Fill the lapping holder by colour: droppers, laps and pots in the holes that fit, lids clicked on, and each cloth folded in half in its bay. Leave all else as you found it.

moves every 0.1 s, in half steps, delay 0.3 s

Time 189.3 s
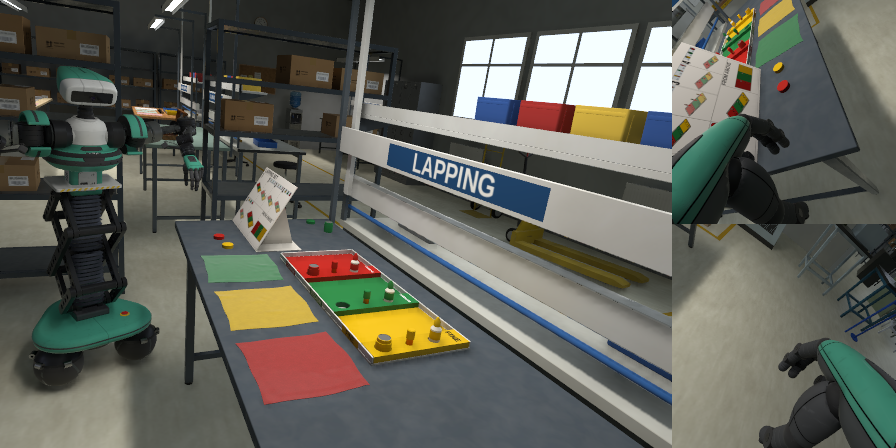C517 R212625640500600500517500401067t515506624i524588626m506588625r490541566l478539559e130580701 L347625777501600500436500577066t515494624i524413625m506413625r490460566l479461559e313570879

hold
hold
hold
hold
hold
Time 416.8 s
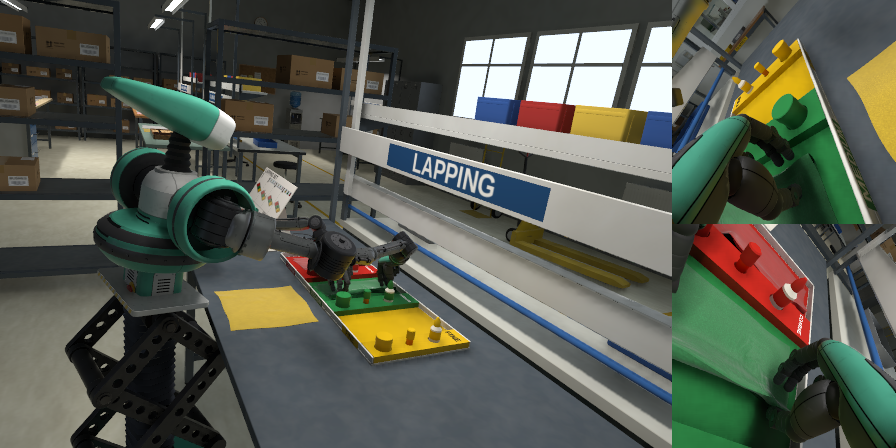C517 R562655608515598510471495596025t515527624i524566625m506567625r490540565l478539559e510600519 L519653589520598493445517582028t515475624i523432626m506432625r490459565l479461559e416619624

R493458505 L495460509503500502500
R489450507e508476491 L496452511505500503500
R485448510501498498500 L493448512507502504500
R486450508 L493448512507500504500
R486458508 L494456510504500505500
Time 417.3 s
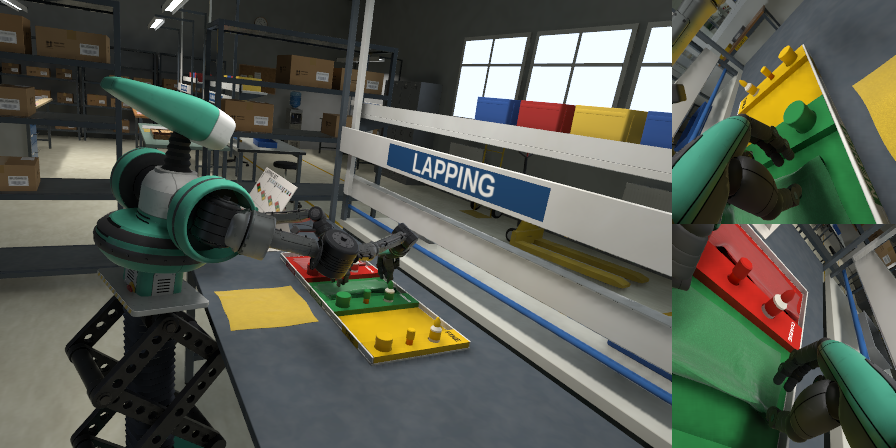C517 R561647608515598510471495596025t515527624i524566625m506567625r490540566l479539559e511597517 L518645591519598495445515582028t515475624i523432626m506432625r490460566l479461559e417615626

R491464508 L497464510502500504500
R494474506 L496476507
R495482504501500498500 L498482503502500501500e502486508
R496490502
R498496499
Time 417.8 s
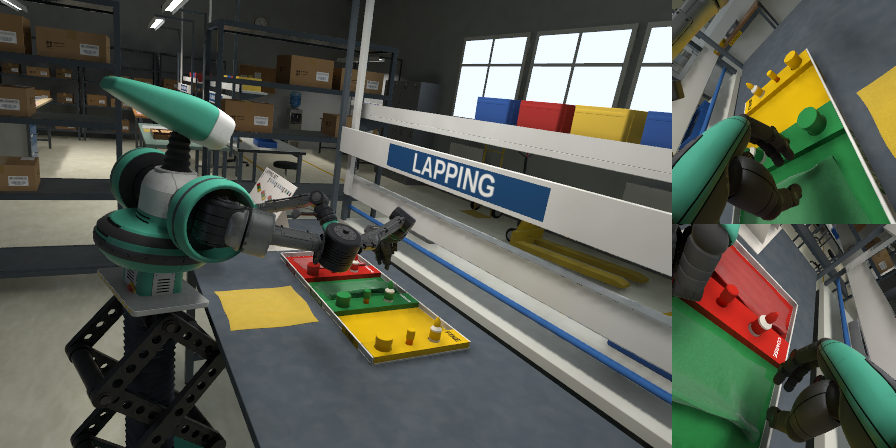C517 R558636610516598511470494595025t515527624i524566625m506567625r490540566l479539559e512593516 L517634594515599499444510582028t515475624i523432626m506432625r490460566l479461559e419610628

hold
hold
hold
R498502503497500501500 L498504503502500501500
R496508507497498501500 L497510510503498502500
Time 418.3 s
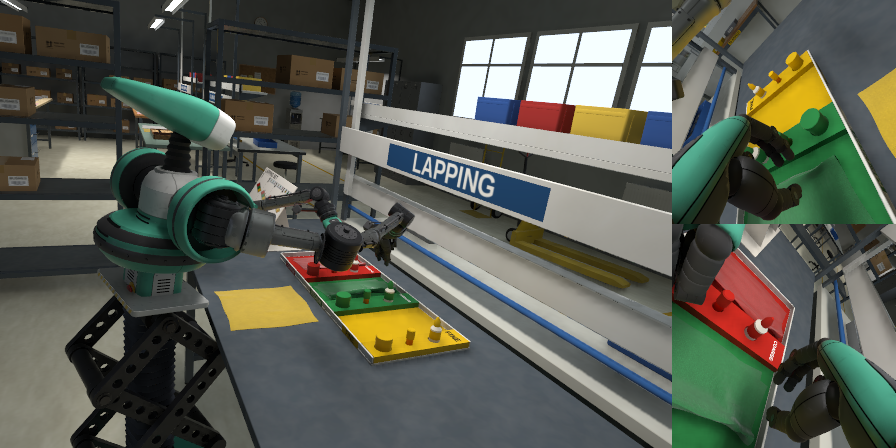C517 R557634611517598511470494595025t515527624i524566625m506567625r490540566l479539559e513593515 L516633595515599499444509583028t515475624i523432626m506432625r490460566l479461559e419608629

R496514511496496500500 L496518516504496505500
R495520513495494501500 L496524519504496505500
R496526516495494501500 L495532520506496506500
R493534517495494501500 L494538522506496506500
R494540515495496501500 L495542520506496506500
R495542513496496500500 L496544516
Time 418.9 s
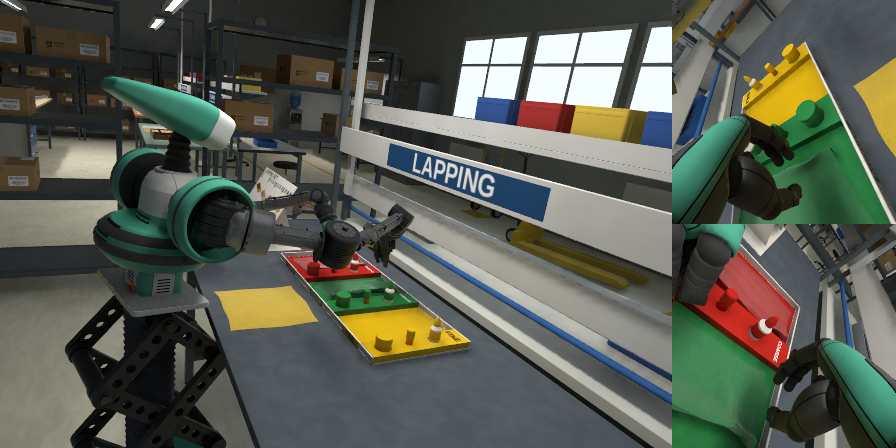C517 R557638613515598508467497594025t515527624i524566625m506567625r490540566l479539559e511593521 L516637598512599502442505581028t515475624i523432626m506432625r490460566l479461559e418609629

R497544510 L497546510503498502500
R496544507 L496546507
R498542503 L498540503
R499538502 L499534502
R499530502 L500524500
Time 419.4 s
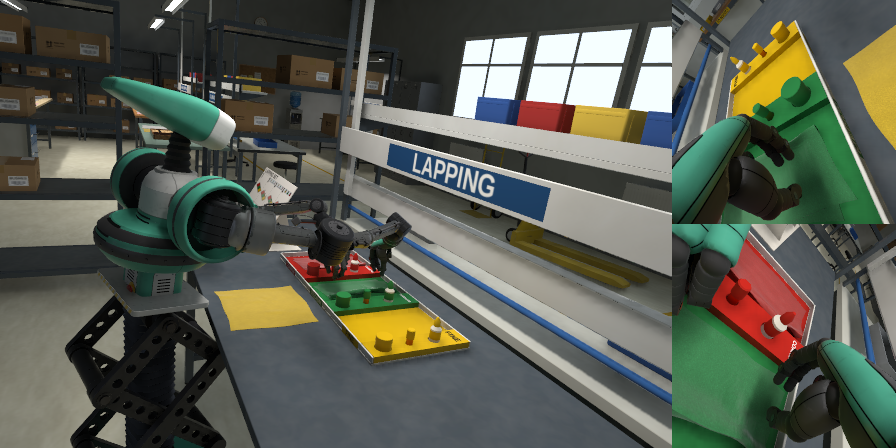C517 R555648616515599505464500593025t515527624i524566625m506567625r490540566l479539559e507596529 L514648602508599507440500580028t515475624i523432626m506432625r490460566l479461559e416612629

R500522500 L500518500
R498512499
L498504499
R500498500
hold
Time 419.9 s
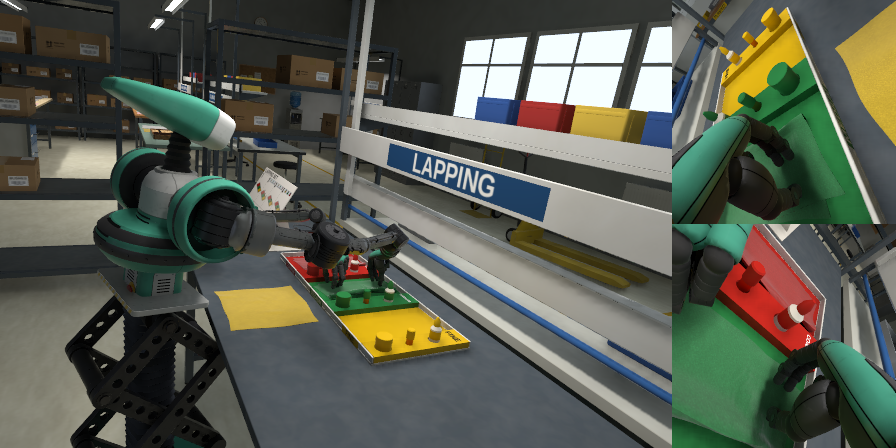C517 R555656617515599505464500593025t515527624i524566625m506567625r490540566l479539559e505599531 L514655603508599507440500580028t515475624i523432626m506432625r490460566l479461559e416615628

hold
hold
hold
R500500500 L500500500
R500502500 L500502500
L500502500
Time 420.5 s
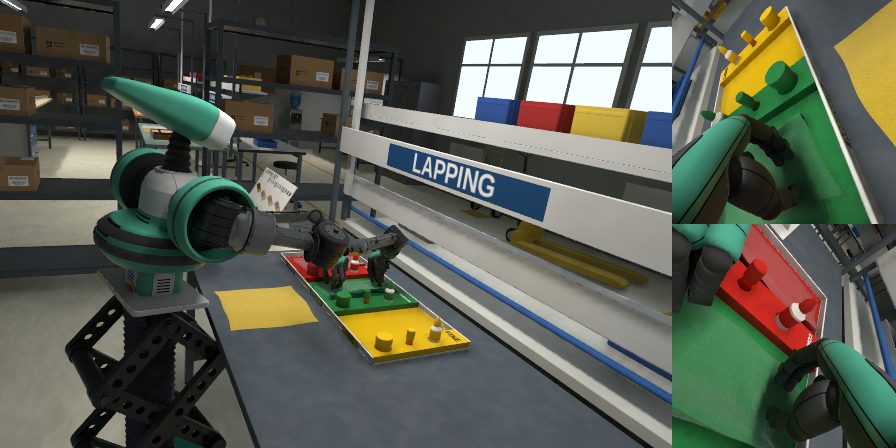C517 R555656617515599505464500593025t515527624i524566625m506567625r490540566l479539559e505599531 L514655603508599507440500580028t515475624i523432626m506432625r490460566l479461559e415615628

R500502500 L500502500
R500502500 L500502500
R500502500 L500504500
R501502498
L500502500
hold
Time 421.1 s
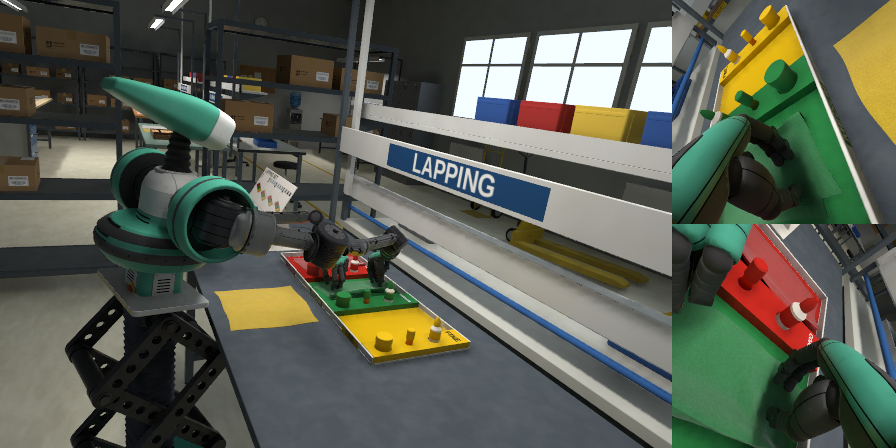C517 R555657617515599505464500593025t515527624i524566625m506567625r490540566l479539559e505599531 L514656603508599507440500580028t515475624i523432626m506432625r490460566l479461559e415615628

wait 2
R500500500
L500500500
R499502502 L500502500
L500504500
R500502500 L500504500
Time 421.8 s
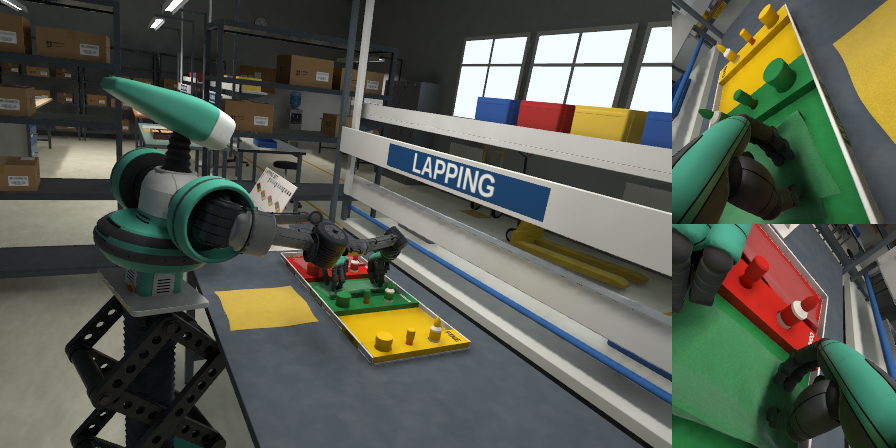C517 R555658616515599505464500593025t515527624i524566625m506567625r490540566l479539559e505599531 L514657603508599507440500580028t515475624i523432626m506432625r490460566l479461559e415615627

R500502500 L500504500
R500504500
Li501499499
hold
Ri499501501
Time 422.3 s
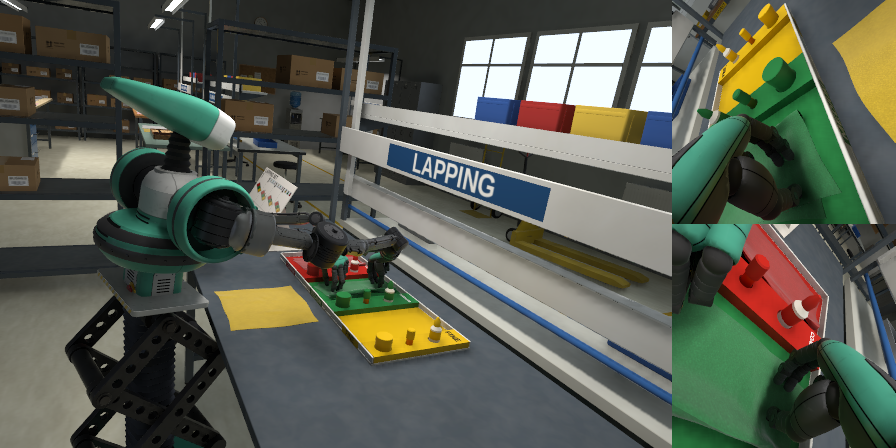C517 R555658617515599505464500593025t515527624i524566625m506567625r490540566l479539559e505599532 L514657603509599507440500580028t515475624i523433626m506432625r490460566l479461559e416615627

Li500499500
Lt500495499i499501500m500502499r500500499l500500499
Lt501490498i499504500m500504499r500500497l500500497
Lt501488497i499505499m500506498
R503504499500502500500 L501502503500502500500m500504499r500500497l501499497
R504504498500504500500i501502501 L502502504t500498500i500502500r500500497l501499498
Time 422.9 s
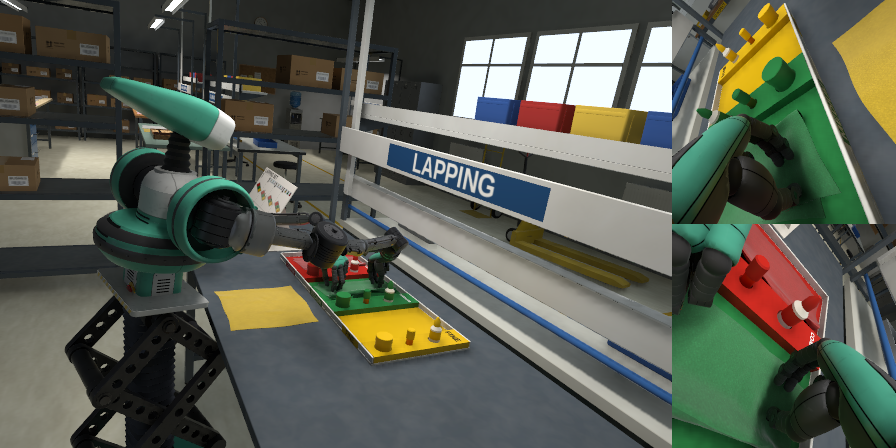C517 R555658617515599506464500593025t515527624i523566625m506567625r490540566l479539559e505599532 L514658603508599507440500580023t515471623i523433625m506434624r490460565l479461558e416615627

R505502496500506500500 L504500505500504500500t499503502m500500501l501499498
R506502497 L504500505500504500500t499505502i501499501m500499501r500500497l500500498
R506504497498504499500 L503502506500506500500r500499498l500500498
R506504497498506499500i500501500 L503502506i500499501r499499500l499500500
R505502496i500501499 L503502506500504500500t500502501r499499502l500500502
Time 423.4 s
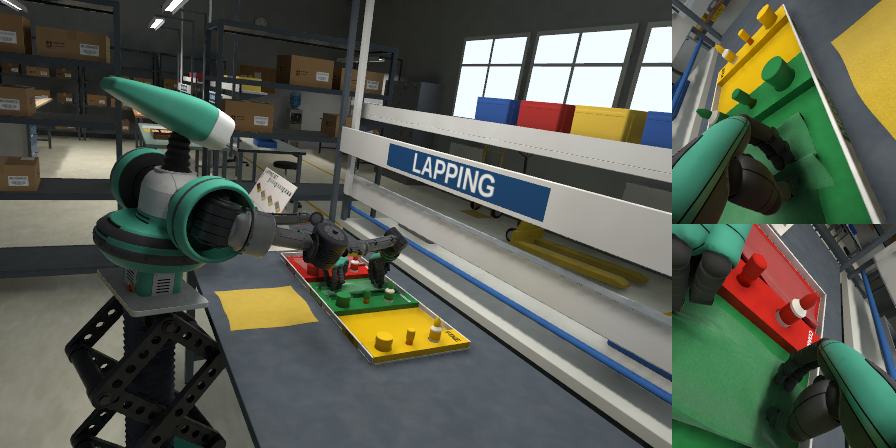C517 R556658616515599506467500594025t515527624i524567626m506567625r490540566l479539559e505599531 L515658604509599506442500581014t516466623i523437624m506437624r490460561l479460555e416615627

R505502496499506502500i500500499 L504502505500504500500m500500501
R504502498 Lr500500503l501501502
R503502499500502500500i500499500 L501504503500502500500l501501502
Lm500501500
Ri500499500 Li501500500r500500502
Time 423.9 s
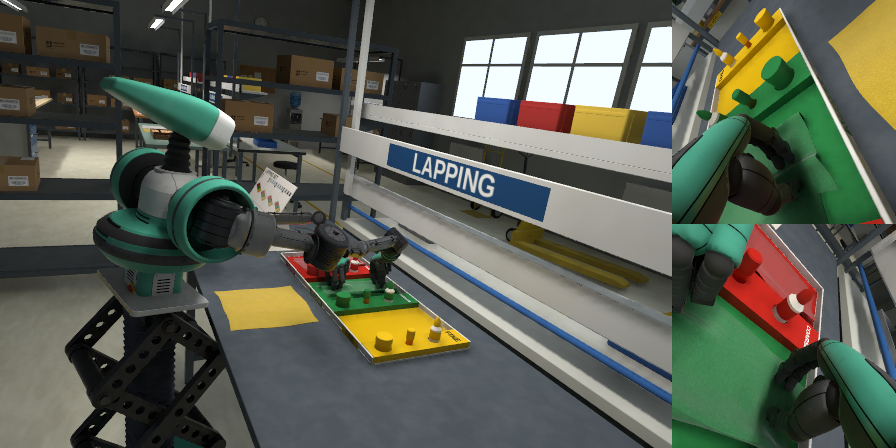C517 R557658616514599504471500596026t515527624i524568625m506567625r490540566l479539559e506599530 L516658605509599506445500584018t515469624i523437625m506436625r490459562l479460556e418614626

Ll500500501
R501502498 L501504498
R499502497498498499500 L499502495502498501500l500500501
R498502496498496499500 L498502492502496501500
R497502494500494500500i500499500 L495504488501494503500
R495502493500494500500 L496504486
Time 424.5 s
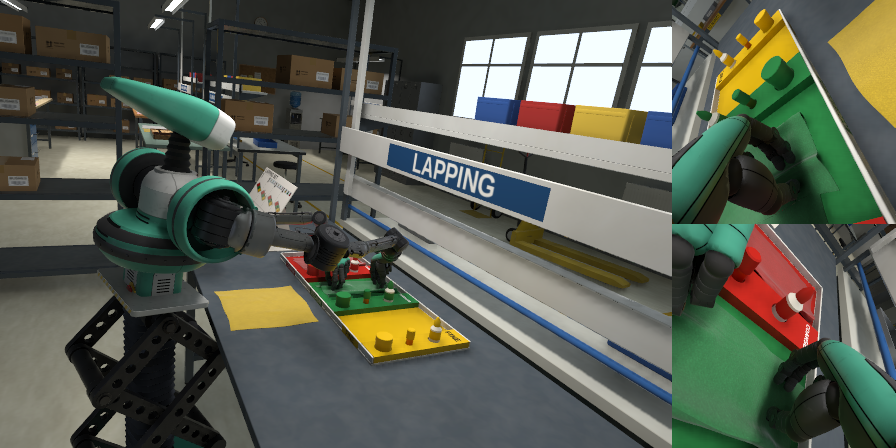C517 R557658615515599504471500596025t515527624i524567625m506567625r490540566l479539559e506600529 L516658605509599506445500584017t515469624i524438625m506437625r490459564l479461558e418614626

R493502492500494500500 L496504484500494500500
R492502493500494500500 L496504484500494500500
R494504494 L496504486500494500500i500498501
R496502495500496500500 L497504489
R499502495 L498504492500498500500
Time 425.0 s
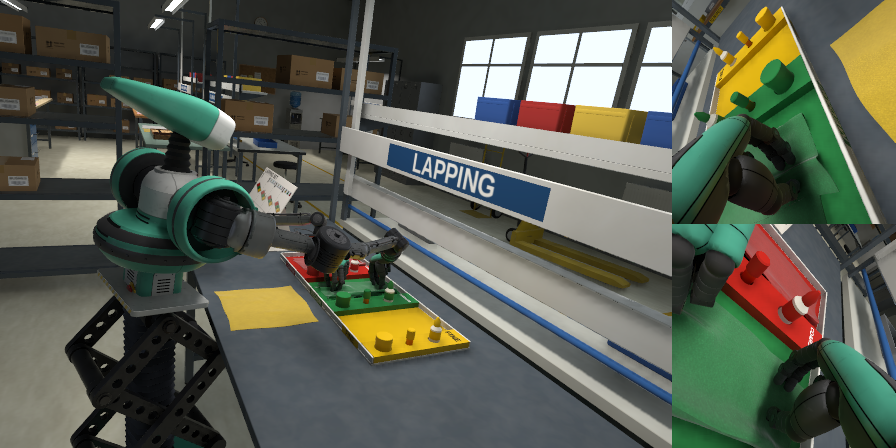C517 R556658614515599505466500594025t515527624i524566625m506567625r490540566l479539559e507600527 L515658601508599506441500581016t515469624i524439624m506437625r490459565l479461558e416616626

Ri500501501
hold
hold
Ri500501500 L500500500
R500504500 L500494500500498500500
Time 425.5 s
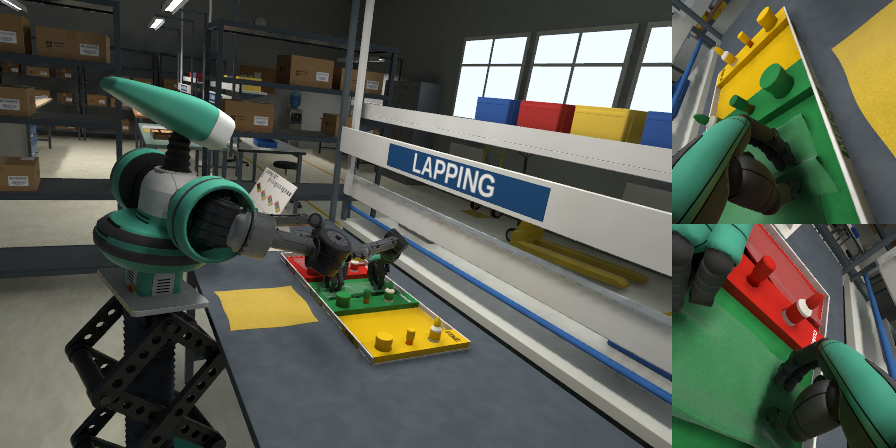C517 R555658613515599506464500593025t515527624i524566626m506567625r490540566l479539559e507601526 L514658600508599506440500580016t515469624i523439625m506437625r490459565l479461558e416616626

L497488501498498499500
L494484506495500497500
L489484512490500494500t500502500i500498500m500497500r500500501l500500501
Ri500501500 L483488518485500494500t500505500i500495500m500495500
L483494518487500495500
Lr500501501
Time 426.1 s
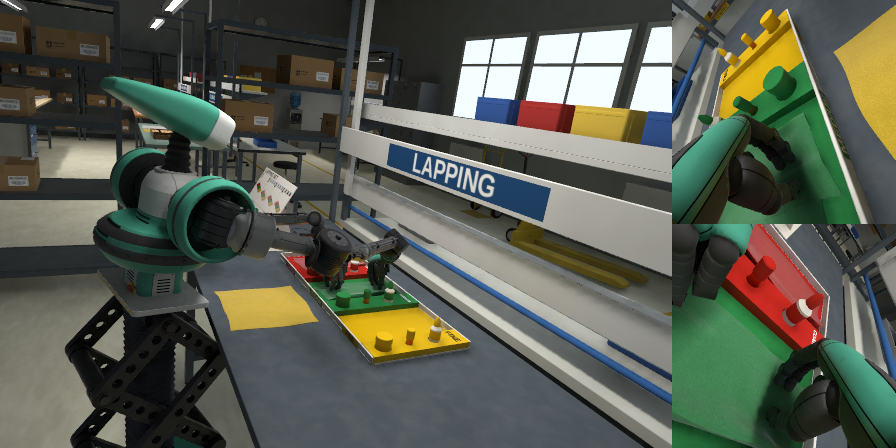C517 R555658613515599506464500593025t515527624i523566625m506567625r490540566l479539559e507601526 L514655600510599504440502580018t515469624i524437625m506437625r490459565l479461558e414617628

Ri501502500
L501500498498500499500
Ri501502501
hold
R500500500t499500500
